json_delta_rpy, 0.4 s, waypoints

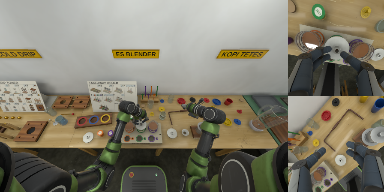R 483 -312 251, 41 -15 -90, -61 -78 -14, 52, tips 0 -35 145, 12 34 146, -12 34 146. L 449 25 153, 2 0 -100, 11 -99 0, 23, tips 0 20 144, 12 -19 145, -12 -21 145. Base. Head 0 52. Camera 108 -1 895, 62 0 -78, 0 -100 0

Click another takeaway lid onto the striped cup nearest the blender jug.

{"right": {"position": {"x": -52.1, "y": 64.0, "z": -133.9}, "rotation": {"roll": 7.0, "pitch": 19.4, "yaw": 5.3}, "thumb": {"thumb_x": 0.0, "thumb_y": 0.5, "thumb_z": 0.1}, "index": {"index_x": 0.0, "index_y": 0.2, "index_z": 0.1}, "middle": {"middle_x": 0.0, "middle_y": 0.2, "middle_z": 0.2}}, "left": {"position": {"x": 25.7, "y": 122.0, "z": 86.7}, "rotation": {"roll": -1.3, "pitch": -15.1, "yaw": 12.8}, "grip": 0.29, "thumb": {"thumb_x": 0.0, "thumb_y": 7.2, "thumb_z": 1.0}, "index": {"index_x": 0.0, "index_y": -6.6, "index_z": 1.0}, "middle": {"middle_x": 0.0, "middle_y": -5.4, "middle_z": 1.0}}, "base": {"forward": -0.1, "left": 0.0, "turn_left": 0.0}}
